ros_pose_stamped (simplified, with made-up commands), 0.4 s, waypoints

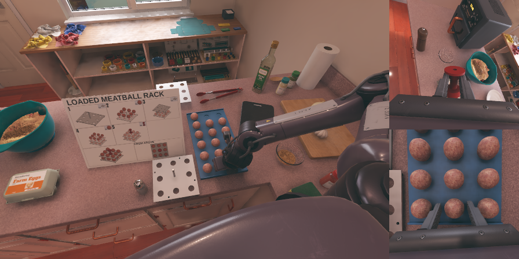R 366 -264 26, 30 -5 -95, -15 -99 0, 53. L 481 505 346, 61 42 -67, 77 -51 38, 21. Base. Head -23 53. Camera 123 -29 691, 55 -24 -80, -40 -92 0
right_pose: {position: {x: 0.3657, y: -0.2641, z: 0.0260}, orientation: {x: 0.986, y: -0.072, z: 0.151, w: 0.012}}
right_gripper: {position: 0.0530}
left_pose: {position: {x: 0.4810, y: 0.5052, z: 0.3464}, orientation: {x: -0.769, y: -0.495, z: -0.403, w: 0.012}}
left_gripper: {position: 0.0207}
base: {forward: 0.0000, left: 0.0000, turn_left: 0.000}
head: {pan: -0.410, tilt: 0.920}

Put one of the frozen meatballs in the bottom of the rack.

right_pose: {position: {x: 0.3664, y: -0.2644, z: 0.0255}, orientation: {x: 0.986, y: -0.072, z: 0.151, w: 0.012}}
right_gripper: {position: 0.0350}
left_pose: {position: {x: 0.4812, y: 0.5051, z: 0.3463}, orientation: {x: -0.769, y: -0.495, z: -0.404, w: 0.012}}
left_gripper: {position: 0.0093}
